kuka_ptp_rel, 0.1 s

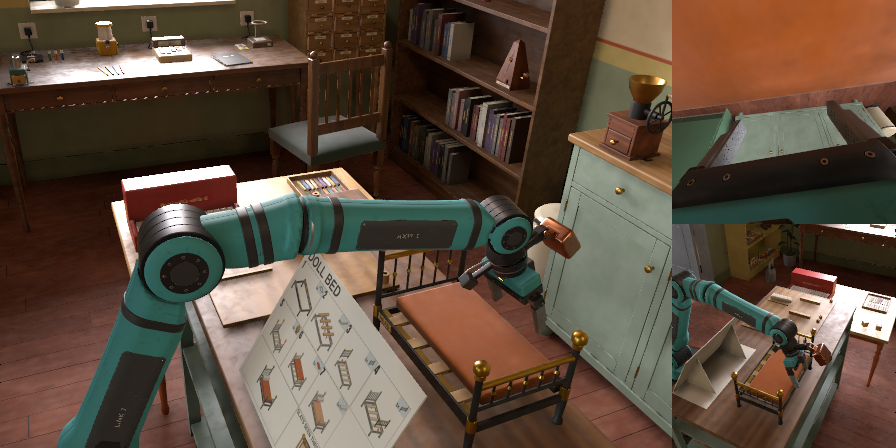R joints 16 18 80 3 61 -13, 890 -228 131, 36 -5 -93, 7 100 -3, 109. Base. Camera 13 -867 889, 49 72 -49, 83 -55 3

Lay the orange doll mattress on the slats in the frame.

PTP_REL {A1 -0.02, A2 -0.29, A3 0.98, A4 0.01, A5 -0.71, A6 -0.01}
